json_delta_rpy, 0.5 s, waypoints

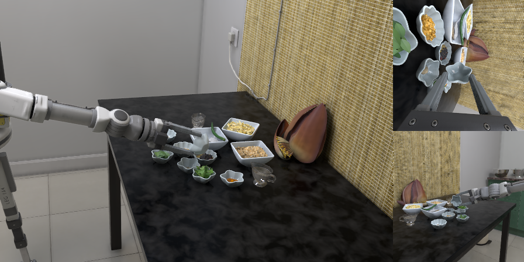R 404 696 98, 8 94 -34, 0 34 94, 54. Camera 1501 261 713, -83 34 -44, 34 94 6

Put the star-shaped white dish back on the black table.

{"arm": {"position": {"x": 50.5, "y": -67.6, "z": -4.5}, "rotation": {"roll": -8.1, "pitch": 31.3, "yaw": -13.3}, "grip": 0.55}}
